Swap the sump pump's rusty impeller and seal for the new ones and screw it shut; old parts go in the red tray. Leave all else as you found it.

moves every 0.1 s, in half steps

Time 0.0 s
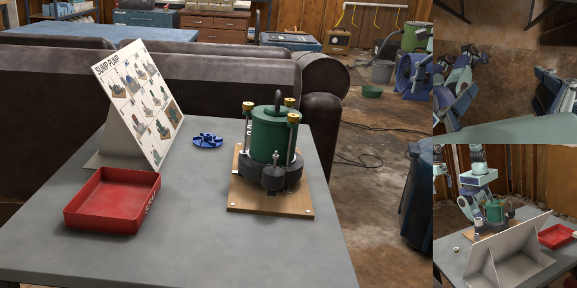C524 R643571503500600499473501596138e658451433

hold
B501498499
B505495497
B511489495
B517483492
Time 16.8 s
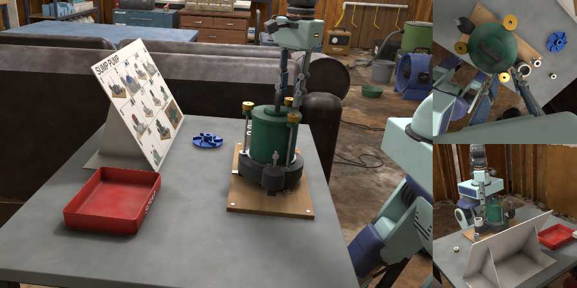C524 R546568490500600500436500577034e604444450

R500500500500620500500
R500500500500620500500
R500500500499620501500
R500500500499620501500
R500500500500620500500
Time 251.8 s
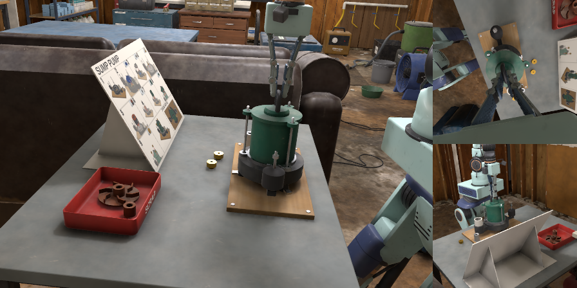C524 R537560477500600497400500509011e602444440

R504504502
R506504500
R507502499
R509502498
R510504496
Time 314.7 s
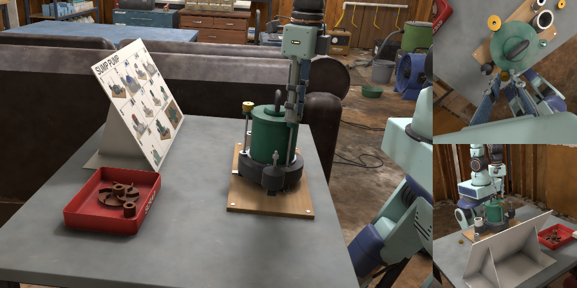C524 R544568461501600500559500580025e611443444

R499502501500618503500
R499502501499620501500
R499502501499618501500
R500502500499618501500
R500502500499618501500
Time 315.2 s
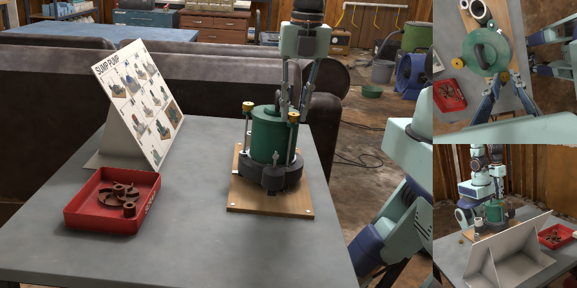C524 R544568461501600500598499483025e611443443

R500502500500618503500
R500502500500616503500
R500502500499618501500
R500502500500610500510
R500502500500568500509
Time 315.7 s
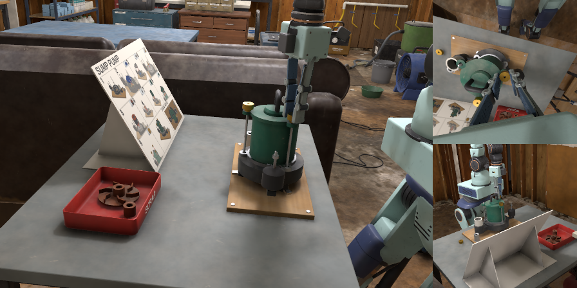C524 R544568461500600500531500405025e611443443

R500502500500526500500
hold
hold
hold
R500500500500450500500
R500500500500400500500
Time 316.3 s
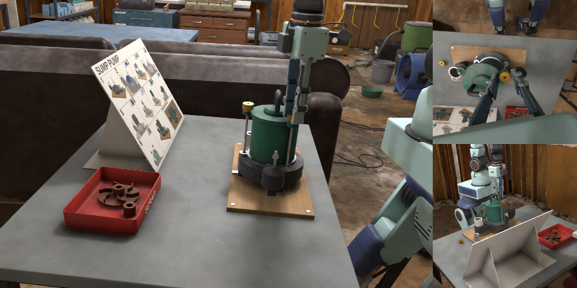C524 R544568461500600500533500405034e611443443

R500500500500382500500
R500500500500380500500
R500500500500382500500
R500500500501382501500
R500500500501382501500
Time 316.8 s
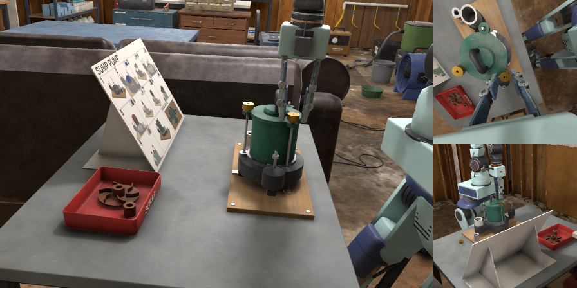C524 R544568461500600500599500488034e611443443

R500500500501382499500
R500500500501382499500
R500500500501380499500
R500500500500384500500
R500500500500382500500
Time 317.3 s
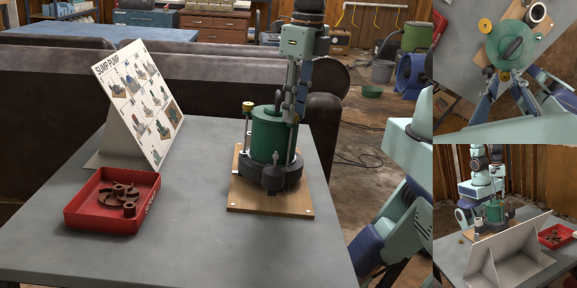C524 R544568461500600500555500583034e611443443

R500500500501384499500
R500500500501382499500
R500500500500380500500
R500500500500380500500
R500500500500380500500
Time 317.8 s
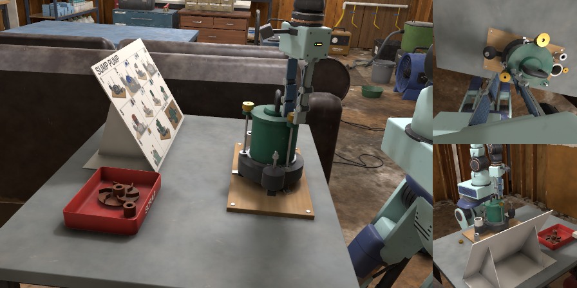C524 R544568461500600500450500587034e611443443

R500500500501382499500
R500500500503382500500
R500500500501380501500
R500500500500384500500
R500500500501382499500
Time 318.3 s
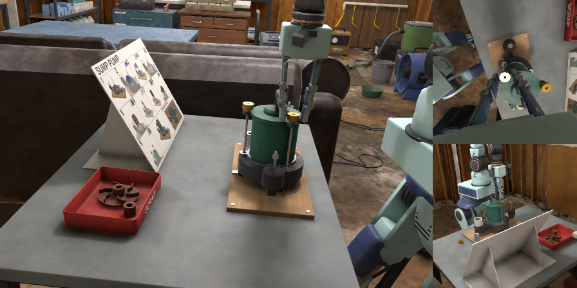C524 R544568461500600500400500495034e611443443

R500500500501380499500
R500500500500390500480
R500500500500430500500
R500500500500476500500
hold
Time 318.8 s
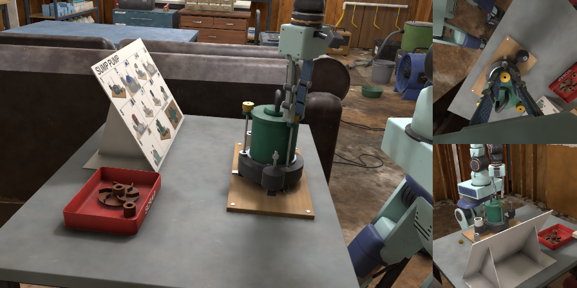C524 R544568461500600500431500428026e611443443

hold
hold
R500500500500508500500
R500500500500550500500
R500500500499594501500
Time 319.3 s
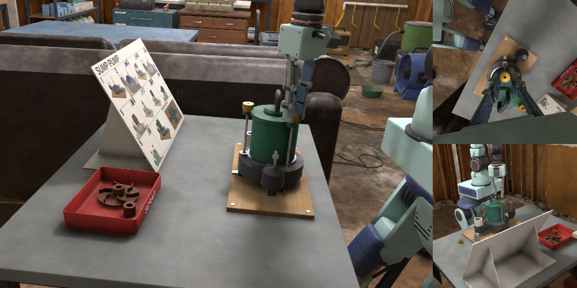C524 R544568461500600500421500439025e611443443

R500500500499614501500
R500500500499616501500
R500500500499618501500
R500500500499618501500
R500500500499620501500
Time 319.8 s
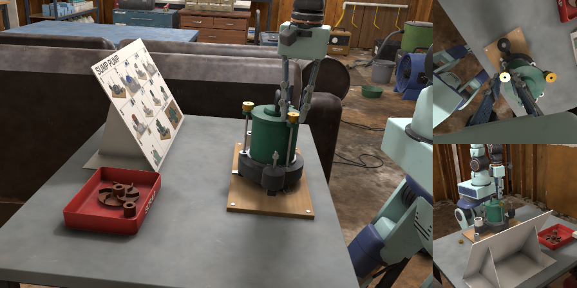C524 R544568461500600500410500543025e611443443

R500500500500616500500
R500500500500616500500
R500500500499618501500
R500500500499618501500
R500500500499616501500
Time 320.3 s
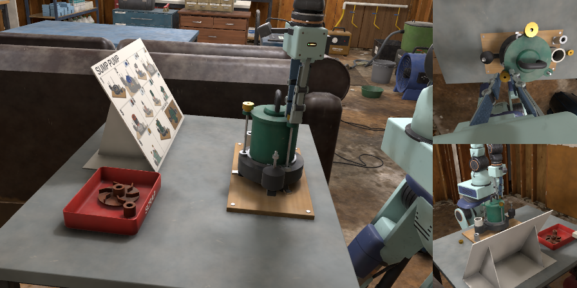C524 R544568461500600500498500600025e611443443

R500500500499616501500
R500500500499620501500
R500500500499620501500
R500500500499618501500
R500500500499620501500
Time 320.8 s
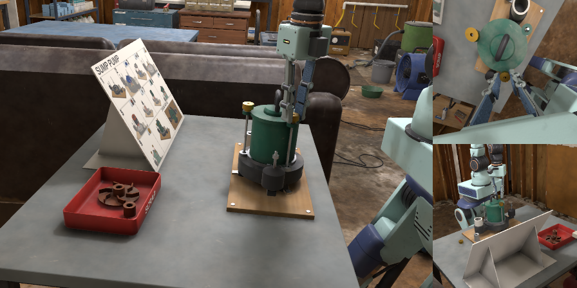C524 R544568461500600501588499547025e610443443

R500500500499618501500
R500500500499616501500
R500500500500618503500
R500500500500618503500
R500500500500620503500
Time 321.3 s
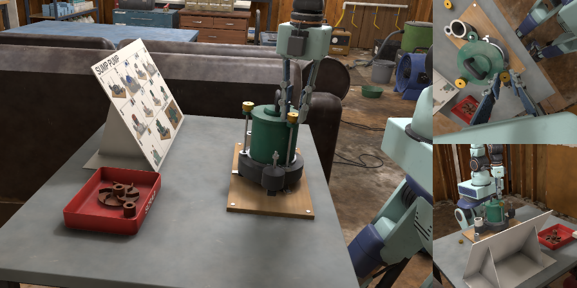C524 R544568461501600500581500442025e610443443

R499500499500618503500
R499500499500610503510
R499500499500568500509
R500500500500526500500
hold
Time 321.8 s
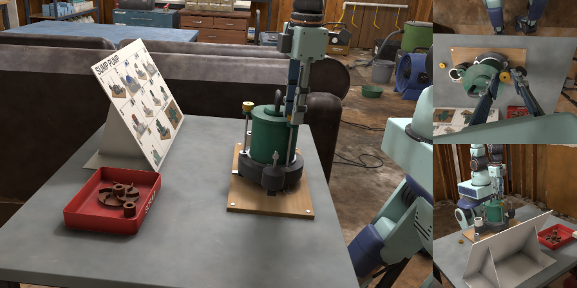C524 R544568461500600500519500402034e610443443

R500500500501490501500
R500500500500450500500
R500500500500406500500
R500500500500386500500
R500500500501380499500
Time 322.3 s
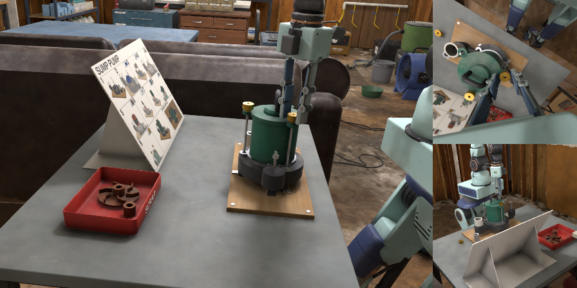C524 R544568461500600500570500429034e611443443

R500500500501382499500
R500500500500380500500
R500500500500382500500
R500500500500384500500
R500500500500382500500
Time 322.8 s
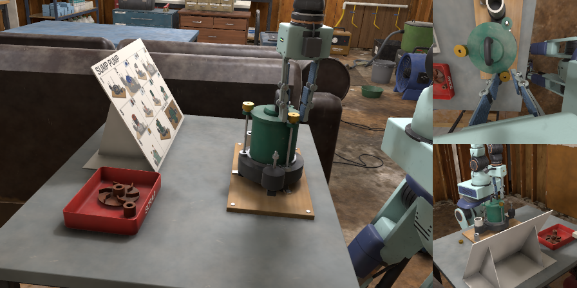C524 R544568461500600500595500531034e610443443

R500500500500382500500
R500500500503382500500
R500500500503382500500
R500500500501380499500
R500500500500384500500
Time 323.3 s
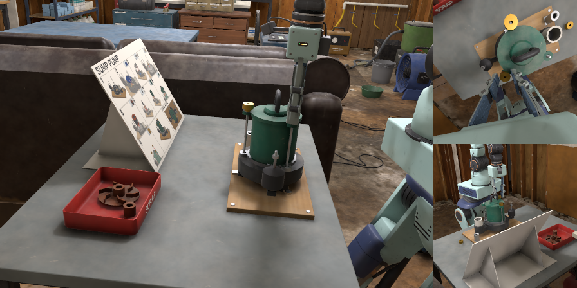C524 R544568461500600500514500599034e611443443

R500500500500384500500
R500500500501380499500
R500500500501382499500
R500500500501382499500
R500500500500382500500
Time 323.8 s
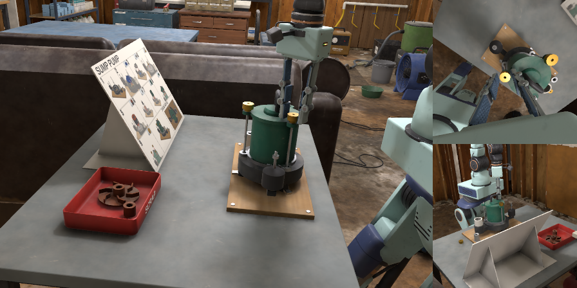C524 R544568461500600500418500558034e611443443

R500500500500380500500
R500500500500380500500
R500500500503382500500
R499500501503380500500e501500507
R500500500500390500480
